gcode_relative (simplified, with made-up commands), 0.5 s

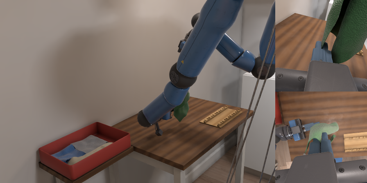R 483 -81 320, 41 6 -91, 10 -99 -2, 6. L 524 -48 111, 18 -97 -16, -98 -19 0, 2. Base. Camera -381 1066 702, 67 -66 -33, -72 -70 -5

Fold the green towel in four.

T1 G91 G1 X0.4 Y-6.1 Z-13.0 A-1.4 B0.0 C4.7 S1.7
T2 G91 G1 X-4.7 Y24.7 Z24.7 A10.9 B-4.7 C-5.1 S0.0
